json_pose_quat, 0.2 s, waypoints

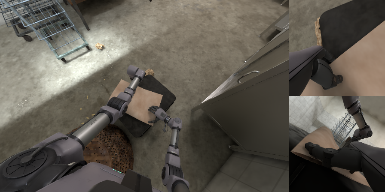R 404 14 267, 22 61 -77, 26 72 64, 35, tips 102 34 82, 24 84 125, 5 84 125, -14 79 121, -32 64 110. L 548 233 303, -62 2 -78, -78 3 62, 14, tips 15 -35 123, 22 -63 126, 5 -63 125, -12 -62 122, -32 -65 111. Base. Head 20 69. Camera 212 19 1117, 34 12 -93, 34 -94 0
{"right": {"position": [0.404, 0.014, 0.267], "rotation": [0.058, 0.162, 0.925, 0.338], "gripper": 0.035, "thumb": [0.102, 0.034, 0.082], "index": [0.024, 0.084, 0.125], "middle": [0.005, 0.084, 0.125], "ring": [-0.014, 0.079, 0.121], "little": [-0.032, 0.064, 0.110]}, "left": {"position": [0.548, 0.233, 0.303], "rotation": [0.228, 0.657, -0.679, -0.236], "gripper": 0.014, "thumb": [0.015, -0.035, 0.123], "index": [0.022, -0.063, 0.126], "middle": [0.005, -0.063, 0.125], "ring": [-0.012, -0.062, 0.122], "little": [-0.032, -0.065, 0.111]}, "base": [0.000, 0.000, 0.000], "head": [0.352, 1.198]}

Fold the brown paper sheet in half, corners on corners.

{"right": {"position": [0.403, 0.015, 0.253], "rotation": [0.058, 0.164, 0.930, 0.324], "thumb": [0.099, 0.030, 0.087], "index": [0.024, 0.081, 0.125], "middle": [0.005, 0.081, 0.125], "ring": [-0.014, 0.077, 0.122], "little": [-0.031, 0.061, 0.110]}, "left": {"position": [0.558, 0.234, 0.310], "rotation": [0.214, 0.665, -0.681, -0.219], "gripper": 0.040, "thumb": [0.016, -0.017, 0.124], "index": [0.023, -0.075, 0.124], "middle": [0.005, -0.071, 0.125], "ring": [-0.013, -0.071, 0.121], "little": [-0.034, -0.075, 0.109]}, "head": [0.350, 1.198]}
